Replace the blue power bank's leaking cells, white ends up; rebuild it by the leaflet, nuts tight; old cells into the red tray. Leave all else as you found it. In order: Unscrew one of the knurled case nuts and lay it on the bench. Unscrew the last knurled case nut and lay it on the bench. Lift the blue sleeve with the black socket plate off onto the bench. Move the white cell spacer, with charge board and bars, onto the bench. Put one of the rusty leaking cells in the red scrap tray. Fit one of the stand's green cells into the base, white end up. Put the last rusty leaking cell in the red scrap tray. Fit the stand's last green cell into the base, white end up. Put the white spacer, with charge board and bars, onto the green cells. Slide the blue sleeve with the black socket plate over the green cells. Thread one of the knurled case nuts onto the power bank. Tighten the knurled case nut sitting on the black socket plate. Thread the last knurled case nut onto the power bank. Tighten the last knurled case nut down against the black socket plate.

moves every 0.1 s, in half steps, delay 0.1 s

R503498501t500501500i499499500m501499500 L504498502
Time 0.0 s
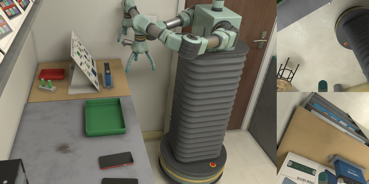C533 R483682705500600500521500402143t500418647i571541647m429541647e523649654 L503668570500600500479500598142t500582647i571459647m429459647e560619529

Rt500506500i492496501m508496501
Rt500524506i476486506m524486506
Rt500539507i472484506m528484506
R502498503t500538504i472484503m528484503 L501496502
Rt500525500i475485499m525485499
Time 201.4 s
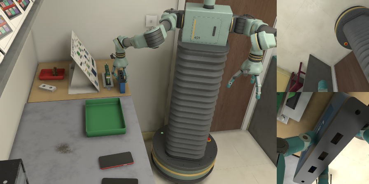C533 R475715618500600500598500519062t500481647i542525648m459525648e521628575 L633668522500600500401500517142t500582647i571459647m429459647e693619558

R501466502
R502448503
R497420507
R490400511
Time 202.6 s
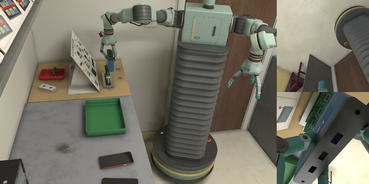C533 R455684633501600500598499519062t500481647i542525648m459525648e505601588 L633668522500600500401500517142t500582647i571459647m429459647e693619558

R481536519
R495538508
R502526503
hold
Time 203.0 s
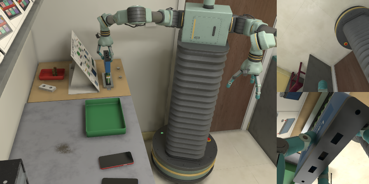C533 R451690636501600500598499519062t500481647i542525648m459525648e498605592 L633668522500600500401500517142t500582647i571459647m429459647e693619558

R502502503
hold
hold
hold
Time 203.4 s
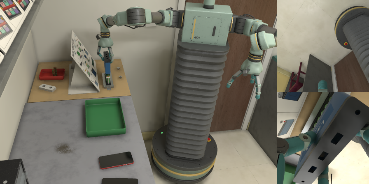C533 R451691636500600500598500519062t500481647i542525648m459525648e498607591 L633668522500600500401500517142t500582647i571459647m429459647e693619558

R503500501
R504504500
R504512500
R504520502e499514498
R502524503
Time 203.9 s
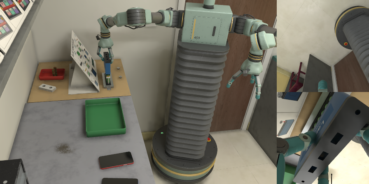C533 R451692636500600500598500519062t500481647i542525648m459525648e498607591 L633668522500600500401500517142t500582647i571459647m429459647e693619558

R501526502
R501520502
R503516501
hold
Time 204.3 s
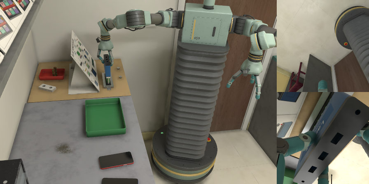C533 R451697636500600500598500519062t500481647i542525648m459525648e497610591 L633668522500600500401500517142t500582647i571459647m429459647e693619558

R501502502500500500500
R502498503
hold
hold
hold
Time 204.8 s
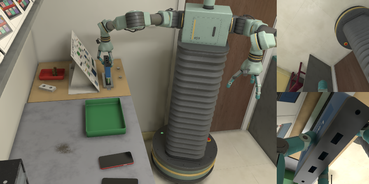C533 R451698636501600500598499519062t500481647i542525648m459525648e496611591 L633668522500600500401500517142t500582647i571459647m429459647e693619558

R504500502
R504504502
R504514502501500497500
R504522502
R501534502
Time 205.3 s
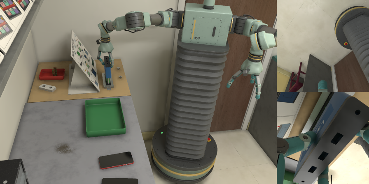C533 R451700636501600501598499519062t500481647i542525648m459525648e496612591 L633668522500600500401500517142t500582647i571459647m429459647e693619558

R501540502
R501542502
R502538503
R501528502
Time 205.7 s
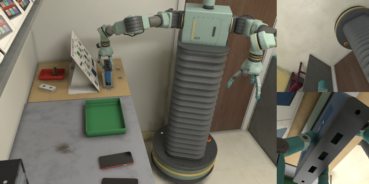C533 R451707636502600501598498519062t500481647i542525648m459525648e495617591 L633668522500600500401500517142t500582647i571459647m429459647e693619558

R503518501
R503508501
hold
hold
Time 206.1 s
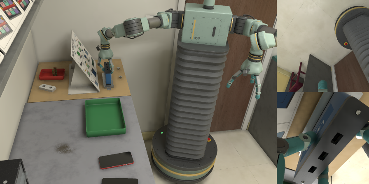C533 R451710636502600501598498519062t500481647i542525648m459525648e494621591 L633668522500600500401500517142t500582647i571459647m429459647e693619558

hold
R502498503
R502502503
R502506503498500501500
R501506502
R503504501
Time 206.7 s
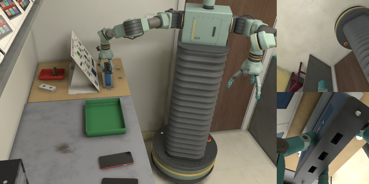C533 R451711636502600501598498519062t500481647i542525648m459525648e494621591 L633668522500600500401500517142t500582647i571459647m429459647e693619558

hold
hold
hold
R502492503
R502490503
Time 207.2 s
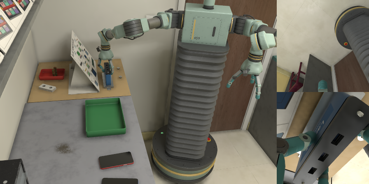C533 R451712636501600500598499519062t500481647i542525648m459525648e494622591 L633668522500600500401500517142t500582647i571459647m429459647e693619558

R502486503
R501486502
hold
hold
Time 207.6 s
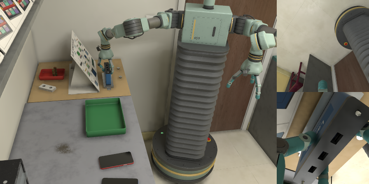C533 R451711636501600500598499519062t500481647i542525648m459525648e494621591 L633668522500600500401500517142t500582647i571459647m429459647e693619558

hold
hold
R504500502501500502500
R504502502
R504506502
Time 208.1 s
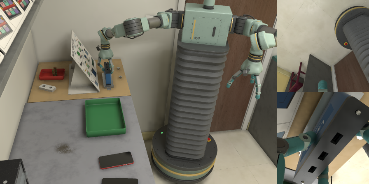C533 R451710636501600500598499519062t500481647i542525648m459525648e494621591 L633668522500600500401500517142t500582647i571459647m429459647e693619558

R503506501
R503504501
hold
R502498503
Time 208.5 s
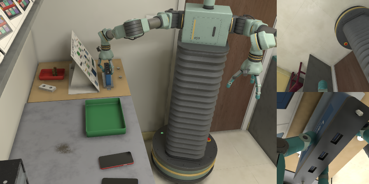C533 R451712636501600501598499519062t500481647i542525648m459525648e494622591 L633668522500600500401500517142t500582647i571459647m429459647e693619558

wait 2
Rt500498499i505503500m495503500
hold
Rt500498499
Rt500498499i505503500m495503500
